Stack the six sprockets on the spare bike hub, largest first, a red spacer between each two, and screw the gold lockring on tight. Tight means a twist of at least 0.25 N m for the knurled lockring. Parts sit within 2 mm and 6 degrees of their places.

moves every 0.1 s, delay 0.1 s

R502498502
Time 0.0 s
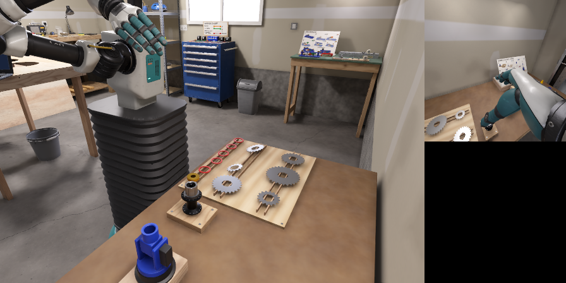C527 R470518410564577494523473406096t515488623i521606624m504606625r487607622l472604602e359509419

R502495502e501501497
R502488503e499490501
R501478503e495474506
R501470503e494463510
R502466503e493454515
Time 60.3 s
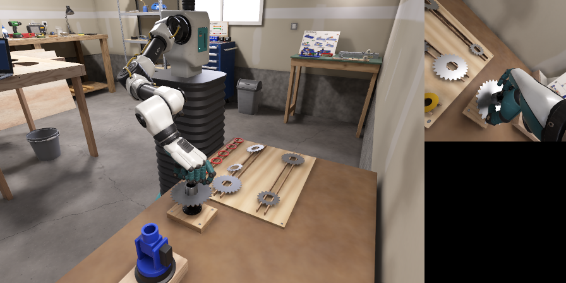C527 R488605394500600500592500460031t516515608i516579609m506543575r490540566l479539559e434551476

hold
hold
R500497503499500500500
hold
hold
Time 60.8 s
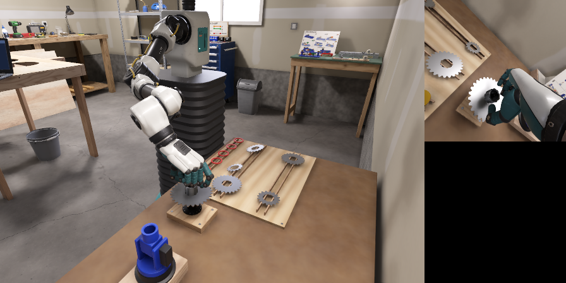C527 R487604391500600500592500461031t516515608i516579609m506543575r490540566l479539559e440550474

hold
R505493510501499502500t500501499i500499499
R512489520502499505500
R520492533502499508500
R525501543503499510500
R527508550503500510500
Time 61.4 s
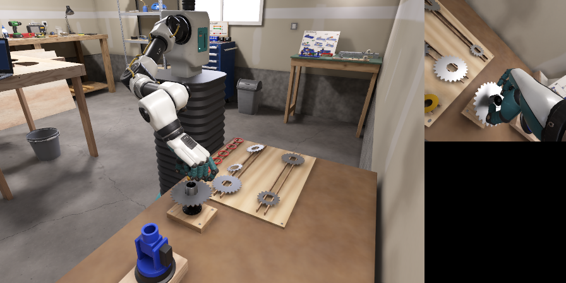C527 R491602397494600502592506462030t516516607i516578608m506543575r490540566l479539559e436551476

R526511552502501509500
R524513554500502508500
R523513556500503506500
R521512557499504504500
R519511557499505502500
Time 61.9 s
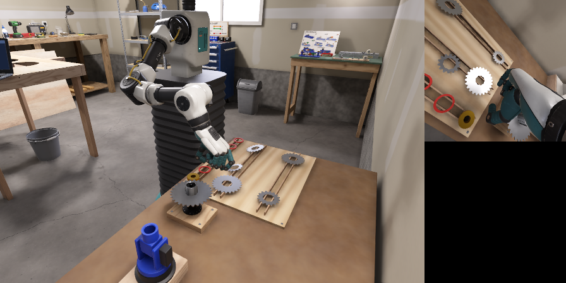C527 R502608421480598504589520460030t516516607i516578608m506543575r490540566l479539559e432561483

R516511557498507500500
R514510557498509498500
R512509558497511496500
R510508559497512494500
R506507556497514492500
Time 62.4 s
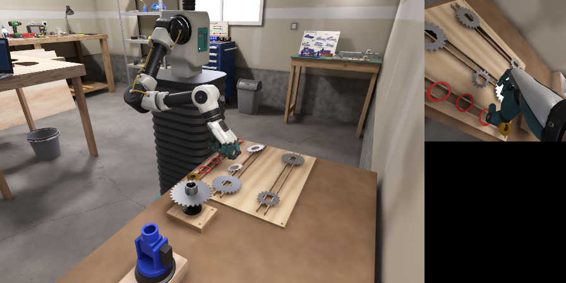C527 R510614448481598503584517448030t516516607i516578608m506543575r490540566l479539559e430575497

R502506551497516491500
R499507541497515492500
R497508531498513493500
R496511521498510494500
R496514515499508495500
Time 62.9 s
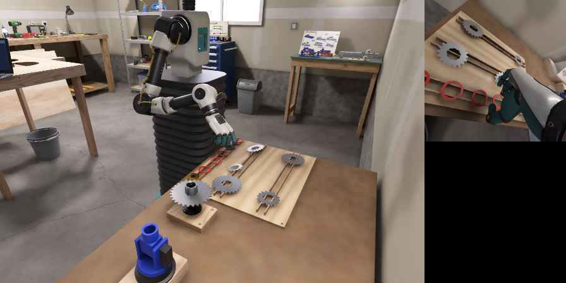C527 R512617470495600501570504429030t516516607i516578608m506543575r490540566l479539559e429590524

R498511508
hold
hold
hold
hold
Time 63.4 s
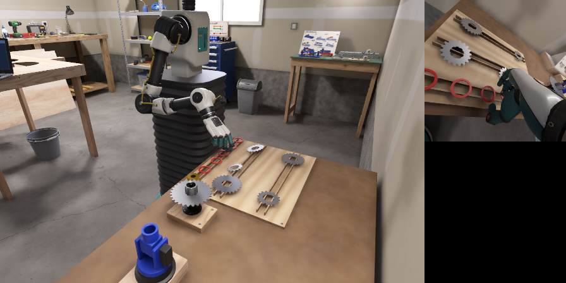C527 R511622474500600500565500424030t516516607i516578608m506543575r490540566l479539559e428591533

hold
hold
R502499500
R503500500
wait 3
R503506502500501500500
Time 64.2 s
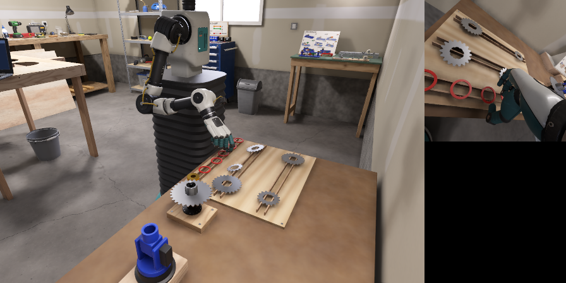C527 R511622474500600500565500424030t516516607i516578608m506543575r490540566l479539559e429592533

R506513504
R506517504
R503513502
R501508501
hold
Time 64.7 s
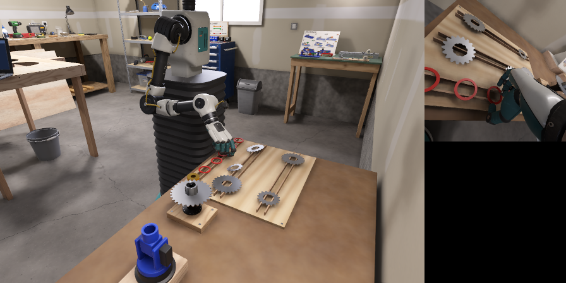C527 R513628475500600500565500424030t516516607i516578608m506543575r490540566l479539559e432593537

hold
hold
Rt501503500i501495500
R500498500t501504499
Rt501505500i501495500
hold
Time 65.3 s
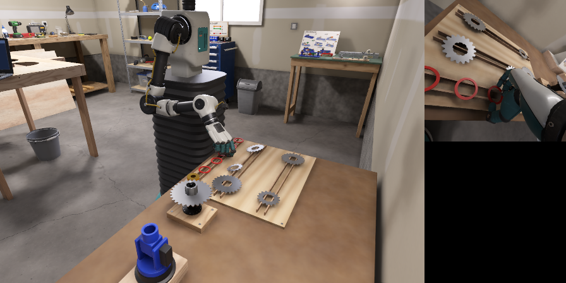C527 R513628475500600500565500424025t516518607i517575608m506543575r490540566l479539559e432593538

Rt500501500i500498499m500500499
Rt500503499i501495498m500500497r500500498l500501498
Rt500505498i501494498r500500497l501500497
Rm500500497l501501497
Rt500506499i500495499m500500497r500500497l501501497
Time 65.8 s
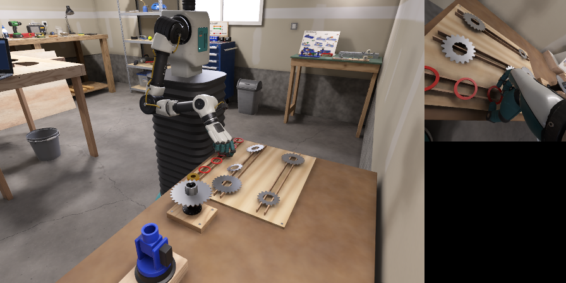C527 R513628474500600500565500424024t516520606i517573607m506543572r490540564l479539557e432593537

R501497501t500503499i500496499m500500497r500500497l500500498
R501496501m500500497l500500498
R501493500m500500497r500501498l500500498
R500491500
R501488501
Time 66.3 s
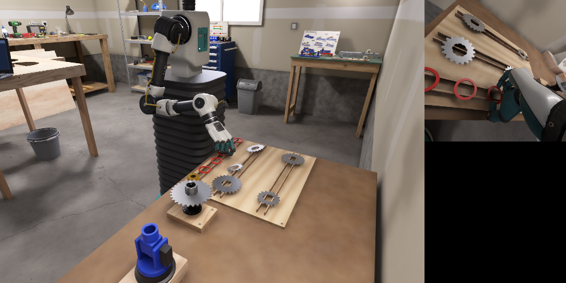C527 R513627474500600500565500424023t516520606i517573607m506543567r491540560l479540554e432593537

R501487501m500501499r499501499
R501486501
R500486501
hold
R501495500
